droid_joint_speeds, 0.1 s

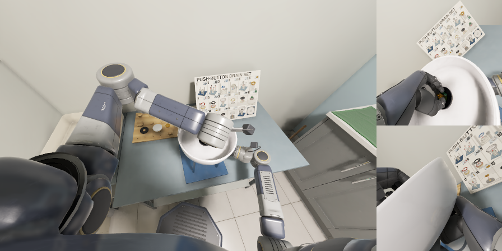R joints 58 10 -62 86 92 -74 -2, 404 5 138, -42 90 -14, 91 42 0, 15, tips 15 27 124, 16 67 125, 7 46 63, -10 43 56, -22 42 51. L joints 10 94 -93 114 59 -102 115, 401 8 219, 0 -1 -100, -97 -25 0, 11, tips 15 -35 123, 23 -61 125, 6 -62 124, -10 -41 64, -21 -40 58. Torso joints 627. Base. Head 13 52. Camera 107 16 662, 60 14 -79, 23 -97 0

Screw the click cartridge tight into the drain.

[0.00, 0.01, 0.00, -0.01, 0.01, 0.00, -0.01, 1.00, 0.000, 0.000, 0.000, 0.000, 0.000, 0.000, 0.000, 0.000, 0.000, 0.000, 0.000, 0.000, 0.000, 0.000, 0.000, 0.37, 0.03, -0.02, 0.31, -0.27, 0.57, -0.75, 1.00, 0.000, 0.000, 0.000, 0.000, 0.000, 0.000, 0.000, 0.000, 0.000, 0.000, 0.000, -0.011, 0.003, -0.001, -0.013, 0.002, 0.000, 0.000, 0.00, 0.00, 0.00]
